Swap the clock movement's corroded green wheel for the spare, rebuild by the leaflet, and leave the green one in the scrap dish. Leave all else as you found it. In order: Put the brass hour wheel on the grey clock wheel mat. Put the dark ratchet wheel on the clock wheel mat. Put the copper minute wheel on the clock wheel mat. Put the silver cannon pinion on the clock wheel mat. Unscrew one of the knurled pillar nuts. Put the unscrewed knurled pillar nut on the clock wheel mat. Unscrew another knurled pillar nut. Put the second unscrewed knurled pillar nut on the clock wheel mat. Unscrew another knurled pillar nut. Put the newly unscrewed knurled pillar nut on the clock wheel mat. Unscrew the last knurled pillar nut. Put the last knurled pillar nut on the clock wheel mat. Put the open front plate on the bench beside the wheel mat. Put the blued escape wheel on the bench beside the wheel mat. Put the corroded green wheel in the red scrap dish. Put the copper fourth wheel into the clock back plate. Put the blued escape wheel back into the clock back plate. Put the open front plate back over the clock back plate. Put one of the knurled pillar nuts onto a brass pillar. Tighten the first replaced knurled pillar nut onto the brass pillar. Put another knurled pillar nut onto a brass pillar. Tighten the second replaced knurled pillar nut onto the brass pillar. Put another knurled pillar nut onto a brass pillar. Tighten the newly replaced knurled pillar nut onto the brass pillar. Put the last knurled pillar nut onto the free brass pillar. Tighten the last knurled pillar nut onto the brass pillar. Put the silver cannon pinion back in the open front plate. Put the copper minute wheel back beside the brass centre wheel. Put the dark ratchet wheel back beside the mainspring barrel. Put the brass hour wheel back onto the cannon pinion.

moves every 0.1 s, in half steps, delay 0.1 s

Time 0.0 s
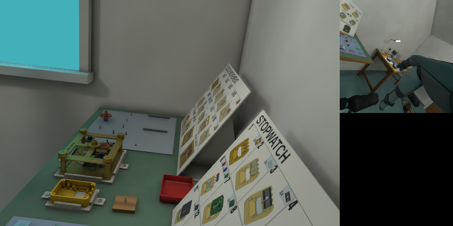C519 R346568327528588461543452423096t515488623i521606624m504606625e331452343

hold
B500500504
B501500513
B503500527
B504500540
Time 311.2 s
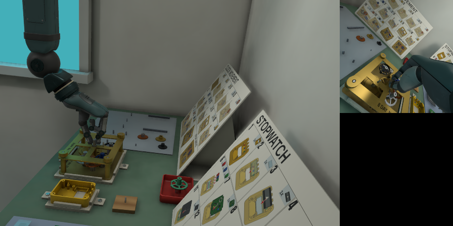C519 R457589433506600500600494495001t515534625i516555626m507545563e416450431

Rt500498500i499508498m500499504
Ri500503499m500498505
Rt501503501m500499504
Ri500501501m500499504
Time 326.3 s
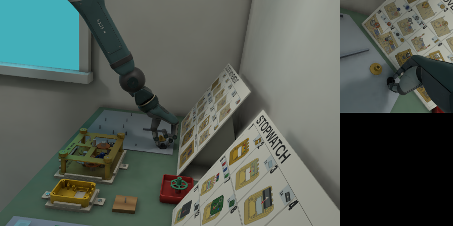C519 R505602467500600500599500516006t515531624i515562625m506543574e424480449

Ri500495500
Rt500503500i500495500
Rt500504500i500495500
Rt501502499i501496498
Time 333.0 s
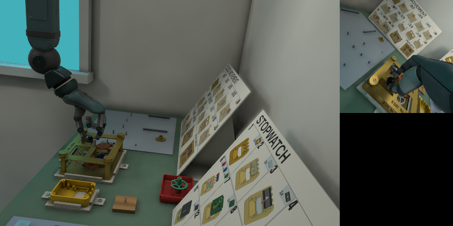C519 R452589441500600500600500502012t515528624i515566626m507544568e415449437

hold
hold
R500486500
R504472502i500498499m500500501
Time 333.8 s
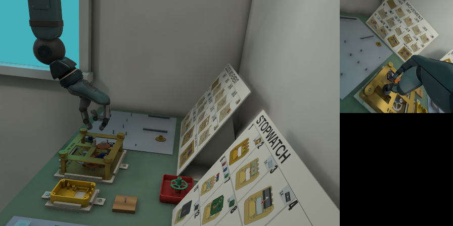C519 R455583443501600502600499501008t515530624i516562625m506543574e412443438

R588500557518512497500t500499500i500501500m500500501
R589500559518512497500t499499501m500500501
R588498560518512497500t499497501i499503501
R588500560518512497500
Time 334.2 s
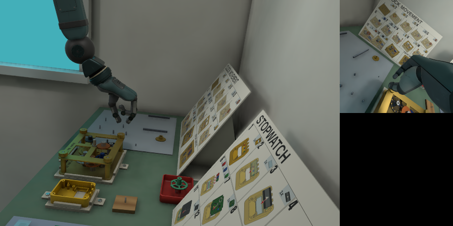C519 R475581457502599515600499492006t515532624i516562625m506543574e414448444

R588508557518512497500
R584516555516512498500
R569536544513510498500
R548556532510508497500
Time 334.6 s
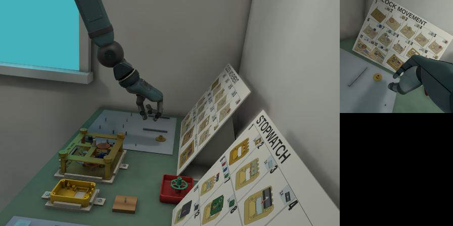C519 R494583470505596527599500483007t515531624i515563625m506544574e418458449

R524554517
R508540504
R499520498
R499506498
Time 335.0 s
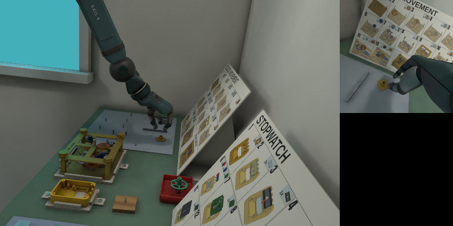C519 R501593475506595532598500480007t515531624i515563625m506544574e422470452

hold
hold
hold
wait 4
R504506512500498500500
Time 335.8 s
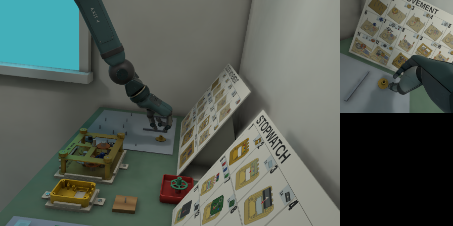C519 R501594475507595532598500480007t515531624i515563625m506544574e422471452

R506514523
R509526526500496500500
R506532523
R504530512500498500500
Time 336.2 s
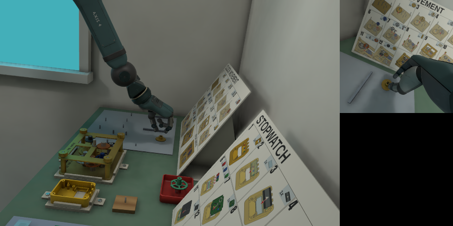C519 R502596478506595532598500481007t515531624i515563625m506544574e422475453

R501524504
R498514501
R500504500
hold
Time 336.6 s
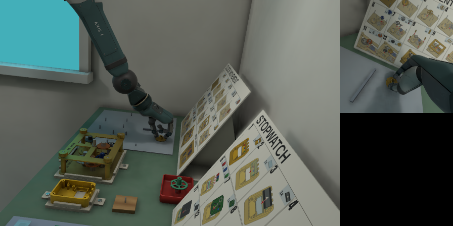C519 R503602481506595532598500483007t515531624i515563625m506544574e423480454

Rt500506500i500495500
hold
Rt500506500i500495500
Rt500502499i500498499
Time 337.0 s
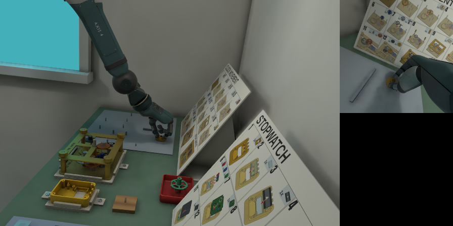C519 R503602481506595532598500482003t515534625i515560626m506544574e423481454

Rt501506498i501494498m500500499
Rt501509497i501492497m500500497
hold
R500500500i501492498m500500497
Rm500500497
